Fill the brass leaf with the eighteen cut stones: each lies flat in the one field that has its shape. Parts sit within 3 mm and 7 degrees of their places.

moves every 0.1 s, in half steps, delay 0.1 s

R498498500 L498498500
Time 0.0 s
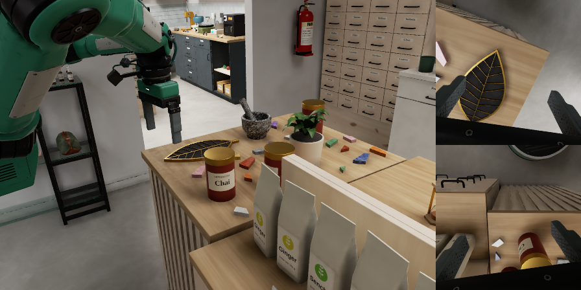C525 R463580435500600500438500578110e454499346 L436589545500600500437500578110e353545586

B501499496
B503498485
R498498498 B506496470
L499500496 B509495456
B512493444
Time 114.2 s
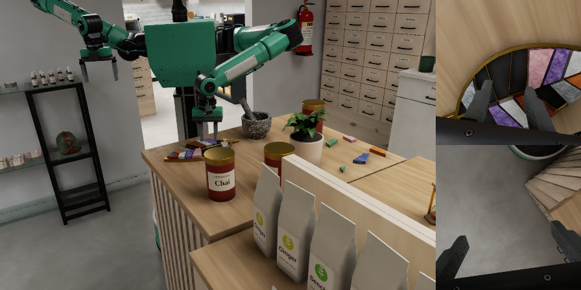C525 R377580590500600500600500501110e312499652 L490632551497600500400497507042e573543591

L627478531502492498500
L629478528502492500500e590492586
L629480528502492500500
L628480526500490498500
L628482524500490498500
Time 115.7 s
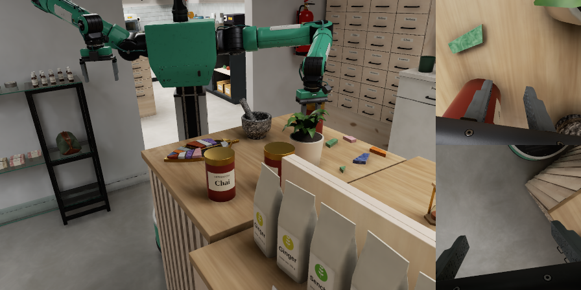C525 R377580590500600500600500501110e312499652 L591625565499600500402499482042e615553655

L624516501500492498500
L616522500500492498500
L599540499500492498500
L583560498500494498500
L555558499500496498500
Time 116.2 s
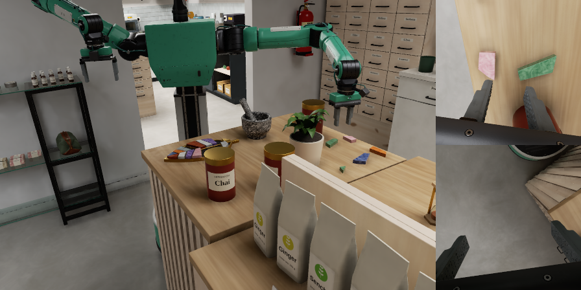C525 R377580590500600500600500501110e312499652 L621633565499600500403499475042e615555654

L530544499
L510522500
hold
hold
hold
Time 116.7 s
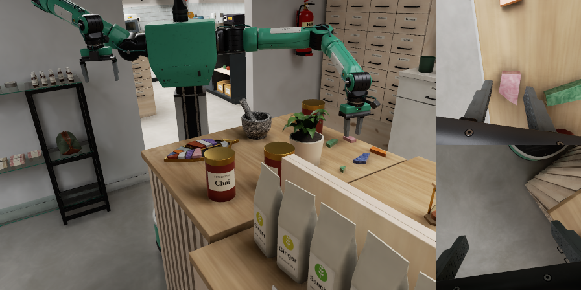C525 R377580590500600500600500501110e312499652 L628642564500600500403500474042e614556652

hold
hold
L496498501
L494496501
hold
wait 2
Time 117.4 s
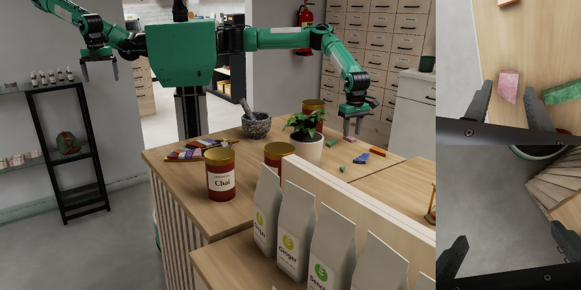C525 R377580590500600500600500501110e312499652 L627641564500600500403500474042e614556652

L500510498
L501520496
L499520496
L498510498
L498502502
hold
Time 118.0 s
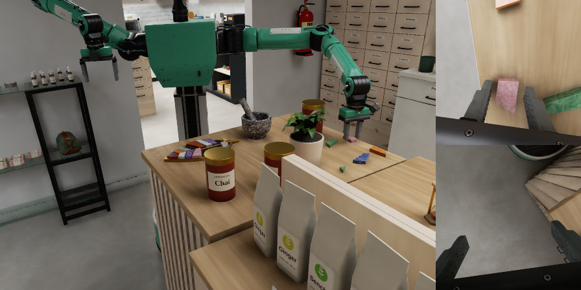C525 R377580590500600500600500501110e312499652 L627645563500600500403500474042e614556649

L499498504500500500460
L498498502500500500460
L498498500500500500460
hold
hold
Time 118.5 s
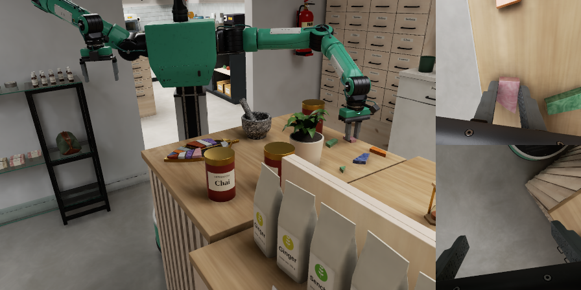C525 R377580590500600500600500501110e312499652 L627645563500600500403500474027e614556649

hold
L494472501
L486446500
L457426495
L425416491500498500500e499480508
L407410488
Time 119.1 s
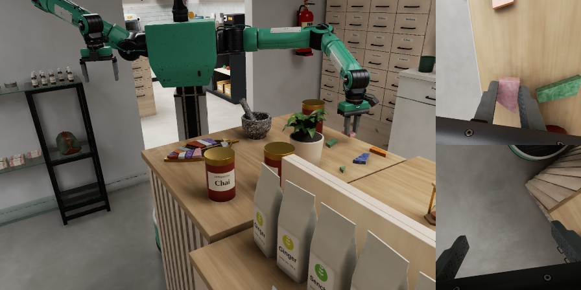C525 R377580590500600500600500501110e312499652 L622635562500600500403500474027e615554653

L401408489500496500500
L401416491
L399426493
L389454493500498502500
L377480495e489480461
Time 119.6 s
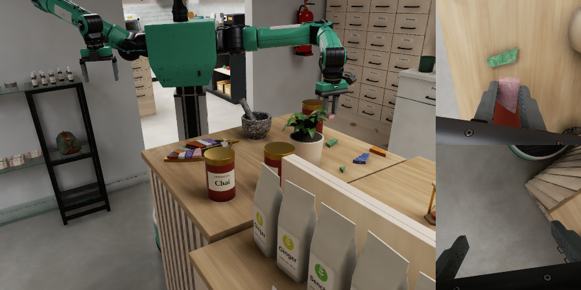C525 R377580590500600500600500501110e312499652 L596614560500600499404500472027e614550651

L368496499500496500500e486478452
L362498500e483478446
L365502503500496500500e477480437
L365506507e474482433
L364508511500496502500e470478430
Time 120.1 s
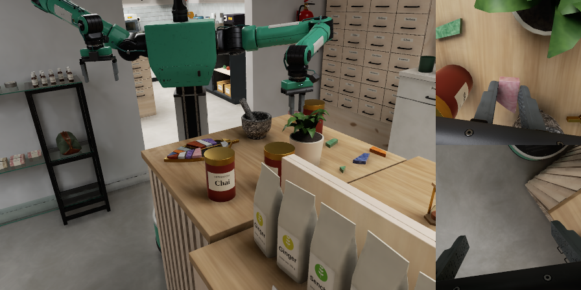C525 R377580590500600500600500501110e312499652 L562614559501600500405501469027e609545637

L364508513
L367508515
L365510517498498500500
L372510520498496500500e445482418
L374514524500496502500e437484416
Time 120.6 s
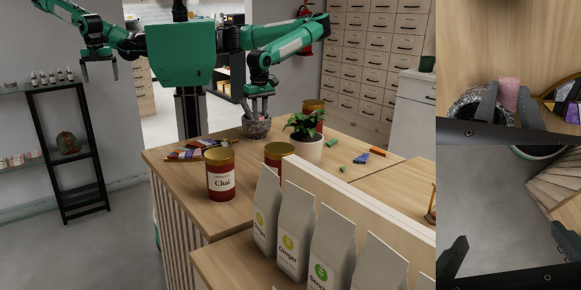C525 R377580590500600500600500501110e312499652 L527617563501600499406500466027e597540616

L388538523e433498418
L399562524500498502500e436518422
L406574522498498500500
L413574523498498500500
L436564519
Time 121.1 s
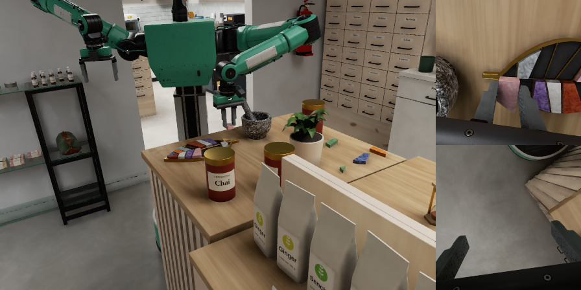C525 R377580590500600500600500501110e312499652 L499630568501600499407500464027e580544596

L464546512500498502500
L487522506
hold
L502498502
hold
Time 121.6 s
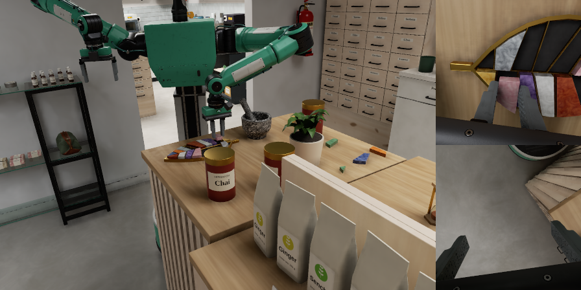C525 R377580590500600500600500501110e312499652 L492638570500600500407500463027e576548593

hold
hold
L504500501
hold
hold
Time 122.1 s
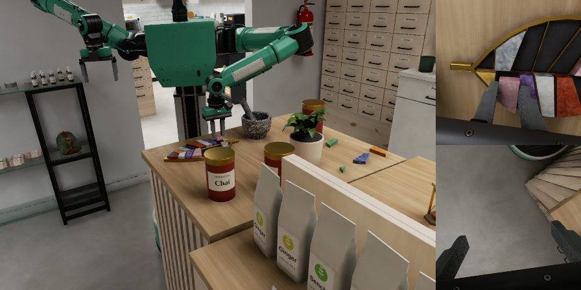C525 R377580590500600500600500501110e312499652 L493639570500600500407500463027e576548593

hold
L503508504
L503518504
L503518504
L500510502
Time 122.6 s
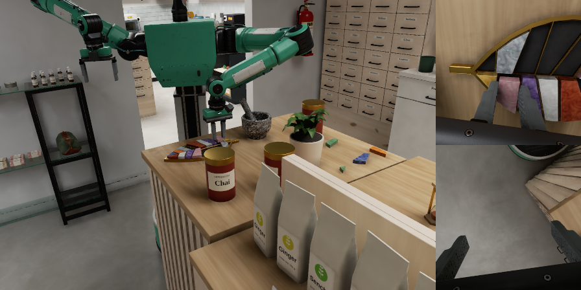C525 R377580590500600500600500501110e312499652 L493642571500600500407500463027e576550593

L500504502
L500502502500500500510e495494497
L500500502500500500509e495496497
hold
hold
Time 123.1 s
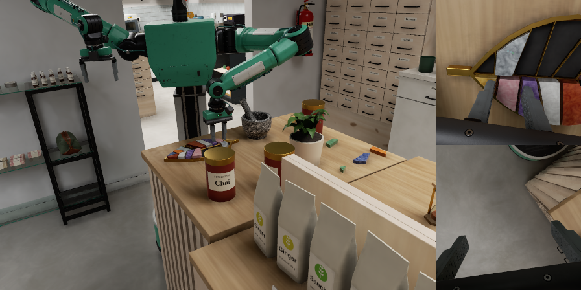C525 R377580590500600500600500501110e312499652 L493642570500600500407500463036e575550592

hold
hold
L505474503500502500500
L511446506500504500503
L531416513498508502500
L554404521500512500500e557450557
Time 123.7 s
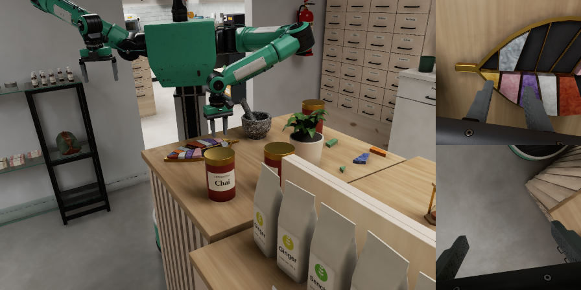C525 R376580590500600500600500501110e312499652 L496633571500600500406500466039e580545596

L574410528500518500500e568456574
L585430536500522500500
L599444544502526500500
L610450550502528500500
L613454557502530500500
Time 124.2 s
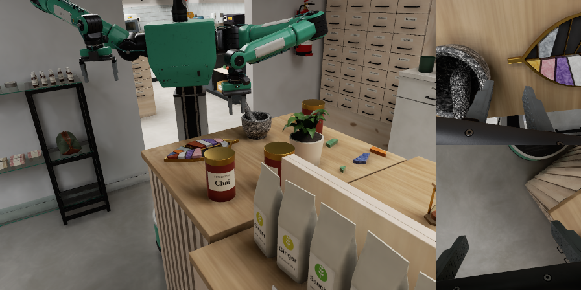C525 R377580590500600500600500501110e312499652 L518615581499600500401499486039e601540621

L612460562500530500500
L609486564500530498500
L605514569500530498500
L602536572502530498500
L598548574502530500500
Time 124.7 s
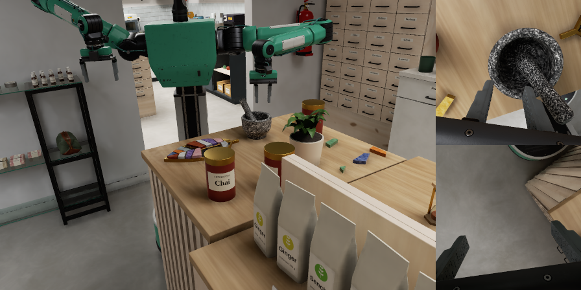C525 R377580590500600500600500501110e312499652 L546614597499600499401499513039e616554660

L595554577502530500500
L593558581500530498500e487570657
L587560580500528498500e473568649
L581564579500528500500
L574564578502526498500
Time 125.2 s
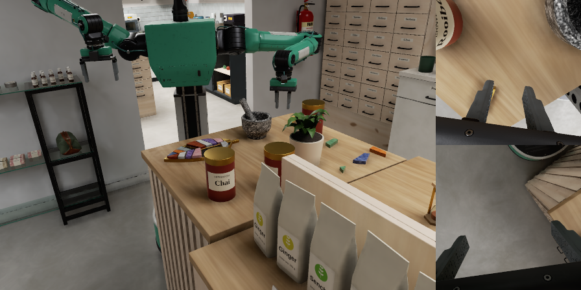C525 R377580590500600500600500501110e312499652 L570629617499600500407499538039e612570701

L568562574500524498500
L543552551500518498500e468512571
L524542530500510500500
L508524511
L503508504
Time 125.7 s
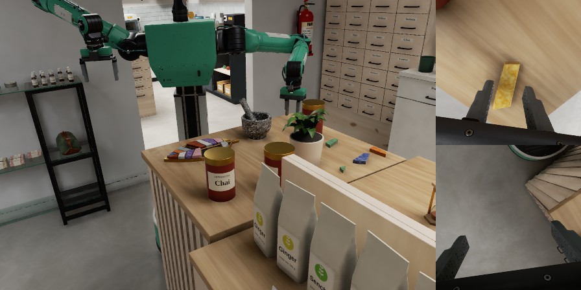C525 R377580590500600500600500501110e312499651 L581642628499600500413500550039e605573717

hold
hold
hold
hold
hold
L498498500
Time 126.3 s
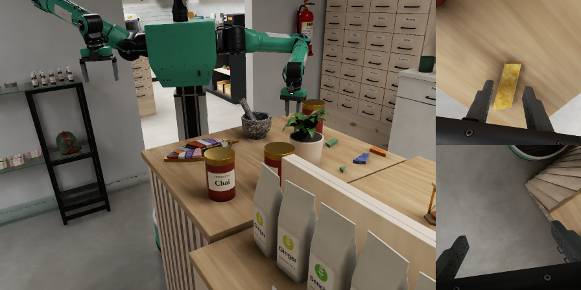C525 R377580590500600500600500501110e312499652 L581642628500600500413500550039e605573717

hold
hold
hold
L498510502
L500520502
L500518502
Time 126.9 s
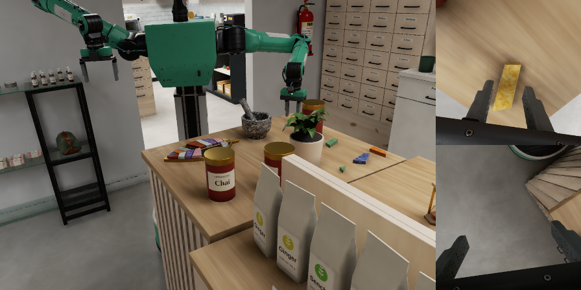C525 R377580590500600500600500501110e312499652 L580643628500600500413500550039e605572717

L500510502
hold
hold
hold
L498498500500500500461
